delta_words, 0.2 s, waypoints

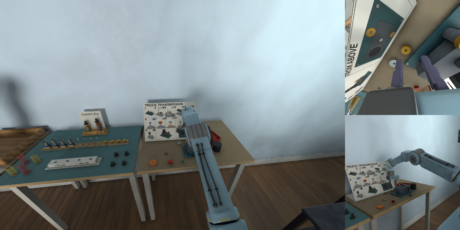R 110 614 743, 0 100 0, 80 0 -60, 37. Camera 1487, 0 51 86, 100 0 0

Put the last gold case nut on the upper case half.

R left 9 down 20 near 2 ccw 16
